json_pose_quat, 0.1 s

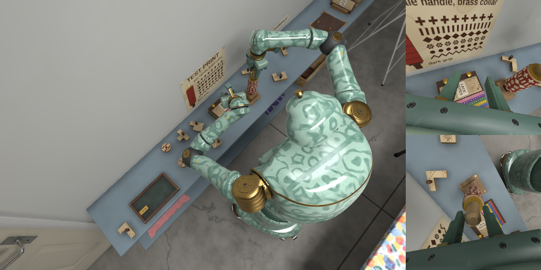R 527 -171 225, 0 0 -100, -98 18 0, 36. L 527 -13 190, 73 -28 -62, -36 -93 0, 46. Base. Camera 29 382 1182, 36 -15 -92, -57 -82 -9
{"right": {"position": [0.527, -0.171, 0.225], "rotation": [0.001, 0.639, -0.769, -0.002], "gripper": 0.036}, "left": {"position": [0.527, -0.013, 0.190], "rotation": [0.078, 0.885, -0.166, 0.429], "gripper": 0.046}, "base": [0.000, 0.000, 0.000]}

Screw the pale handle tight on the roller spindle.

{"right": {"rotation": [-0.001, 0.796, -0.605, -0.002]}}
